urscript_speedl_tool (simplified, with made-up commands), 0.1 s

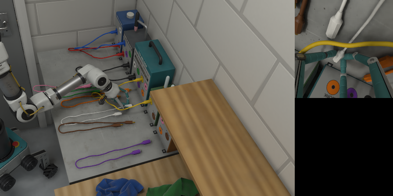R 62 1358 1126, 53 83 18, -32 0 95, 10, tips 0 -26 199, 4 1 201, -4 1 201. Base. Camera 1372, 10 75 65, 99 -13 0

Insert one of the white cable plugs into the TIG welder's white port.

speedl(in_tool([-0.102, 0.043, -0.132, -0.12, -0.07, -0.02]), a=5)
rq_move(200)
set_thumb([0.000, -0.047, 0.020])
set_index([0.056, 0.028, 0.049])
set_middle([-0.052, 0.038, 0.044])
set_base([0.000, 0.000, 0.00])
